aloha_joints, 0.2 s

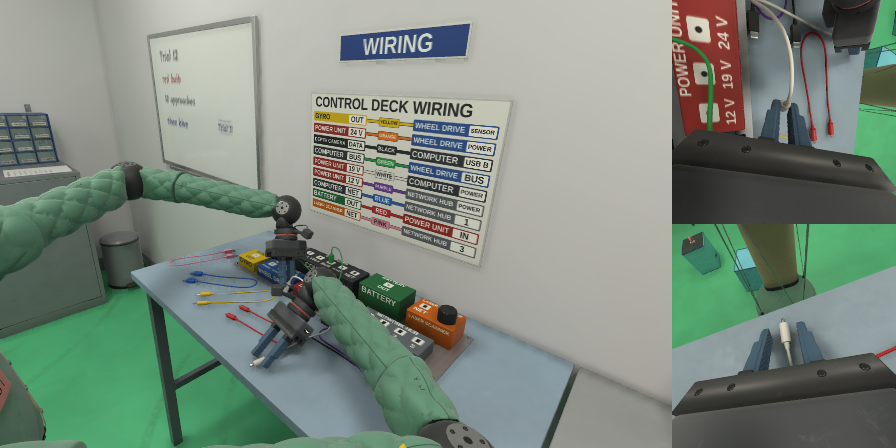R joints 78 26 -88 102 128 -100 80, 564 29 18, -78 0 -63, 0 100 0, 35. L joints 97 51 -100 104 120 -75 -44, 726 190 81, -25 -40 -88, -97 7 24, 12. Torso joints 530. Base. Camera 268 -576 587, 60 73 -34, 78 -62 4
[1.695, 0.897, -1.747, 1.821, 2.091, -1.313, -0.763, 0.11, 1.354, 0.458, -1.536, 1.787, 2.229, -1.744, 1.400, 0.32, 0.530, 0.000, 0.000, 0.000]

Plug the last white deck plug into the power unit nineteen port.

[1.695, 0.897, -1.747, 1.821, 2.090, -1.313, -0.763, 0.00, 1.353, 0.458, -1.536, 1.787, 2.228, -1.742, 1.400, 0.00, 0.530, 0.000, 0.000, 0.000]
